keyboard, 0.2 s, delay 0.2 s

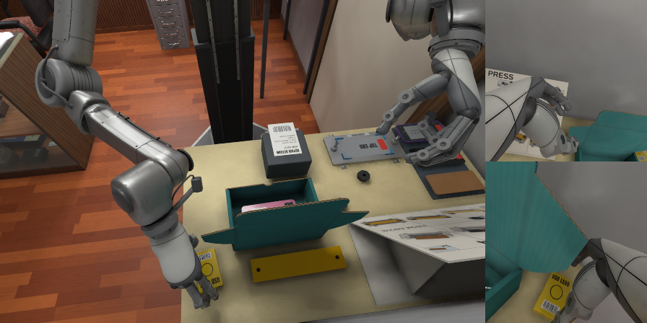R -98 566 96, 17 98 3, 31 -2 -95, 104, tips 9 -10 133, 26 112 135, 7 113 135, -11 44 71. L 250 322 245, -61 73 -30, -46 -3 89, 48, tips 13 -19 134, 26 -83 135, 7 -83 135, -11 -44 71. Base. Camera 1423, -2 84 54, 100 2 0

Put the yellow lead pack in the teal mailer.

L> d32 f10 s1 k6 e2 j2
